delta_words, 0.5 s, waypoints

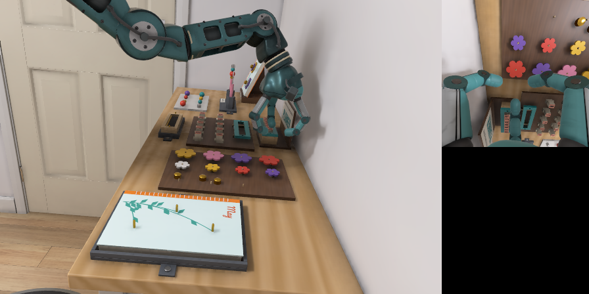R 153 278 754, 0 100 0, -90 0 45, 48, tips 0 -33 137, 28 16 136, -28 16 136. Camera 371, 3 40 92, 100 -9 0

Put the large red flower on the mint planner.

R left 2 down 77 near 1 tipaway 0 open 1t500500501i500500500m500500500
